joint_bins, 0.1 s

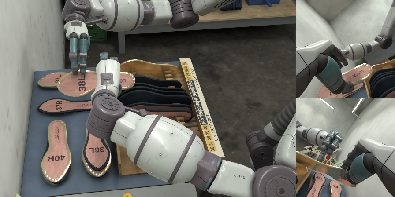R joints 67 25 -30 80 113 -68 -66, 784 -7 197, 4 71 -71, 4 71 71, 3, tips 21 45 153, 30 67 155, 6 69 154. L joints 63 38 -37 93 127 -62 -71, 696 51 195, 1 -72 -69, 2 69 -72, 57, tips 21 -16 153, 30 -92 155, 6 -94 154. Torso joints 478. Base. Camera 712 1062 993, -10 -75 -66, -99 12 1

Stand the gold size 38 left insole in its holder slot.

128 128 128 128 128 128 128 0 128 128 128 128 128 128 128 128 128 131 133 128 126 128 123 130 146 128 127 128 128 128 128 128 128 128 127 128 128 128
